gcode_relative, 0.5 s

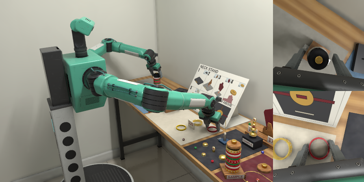R 616 -505 17, 39 16 -91, 38 -92 0, 55. L 687 253 112, 38 17 -91, 39 -92 -1, 75. Base. Camera -236 -1471 732, 36 86 -36, 91 -42 -7

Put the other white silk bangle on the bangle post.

T1 G91 G1 X3.4 Y30.2 Z35.3 A-0.2 B-0.3 C0.5 S54.8
T2 G91 G1 X1.5 Y9.3 Z48.3 A-0.2 B-0.2 C-0.1 S75.4
